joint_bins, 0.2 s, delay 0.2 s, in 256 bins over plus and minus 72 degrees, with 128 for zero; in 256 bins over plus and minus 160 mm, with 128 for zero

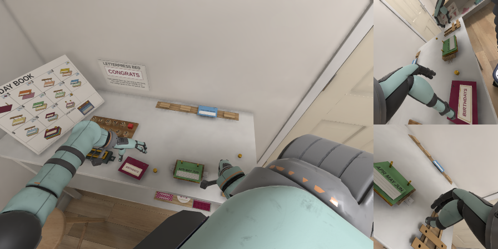R joints -27 52 -34 141 21 -112 138, 176 -330 885, 0 0 -100, 62 -79 0, 21, tips 13 23 104, 18 56 105, 3 56 105. L joints 61 -1 -51 39 104 -77 -50, 458 -111 904, 0 0 -100, 27 96 0, 81, tips 13 10 103, 18 -89 104, 3 -90 105. Torso joints 372. Base. Head -40 49. Camera 63 -52 1500, 49 -42 -76, -64 -77 1

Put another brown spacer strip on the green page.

122 135 126 125 119 139 132 68 128 128 128 128 128 128 128 128 128 128 128 128 128 128 128 128 255 128 128 128 128 128 128 128 128 128 128 128 128 128 128 128
